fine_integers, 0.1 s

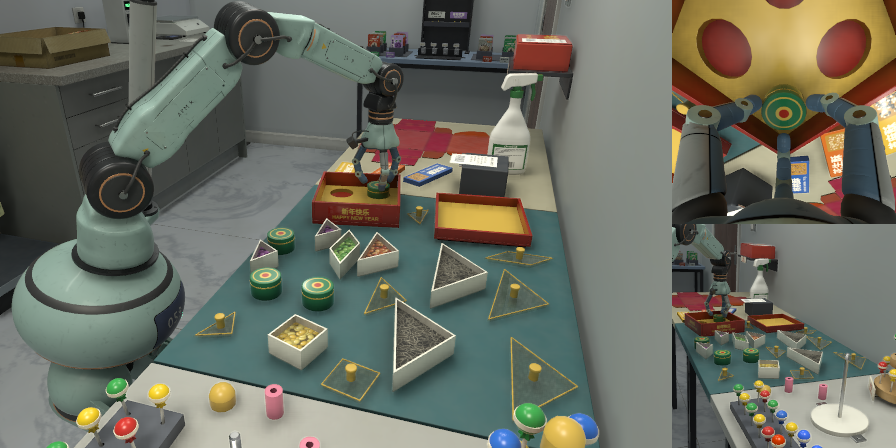R 455 346 59, 0 0 -100, -26 96 0, 58, tips 0 -37 146, 32 18 146, -32 18 146. Base. Camera 492 -881 537, -10 89 -44, 99 12 0
45488,34624,5853,4181,-31130,-40,5764,0,-3685,14602,3216,1816,14602,-3194,1803,14621,0,0,0

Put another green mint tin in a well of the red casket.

45495,34575,6502,4179,-31130,-41,7075,0,-4328,14698,3749,2156,14697,-3743,2157,14717,0,0,0
